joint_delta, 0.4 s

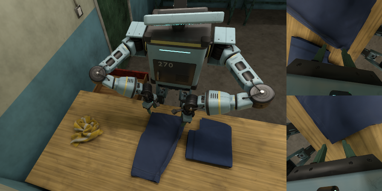R joints 90 34 -120 131 57 -63 35, 258 -110 882, 5 13 -99, 94 -35 0, 50. L joints 93 37 -110 123 72 -65 12, 324 110 929, 4 -13 -99, -98 -21 -1, 50. Torso joints 520. Base. Camera 839 88 1893, -55 -24 -80, -27 96 -10

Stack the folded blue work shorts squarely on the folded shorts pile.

R500464485486493513412500 L461483470550415502511500 B500500500
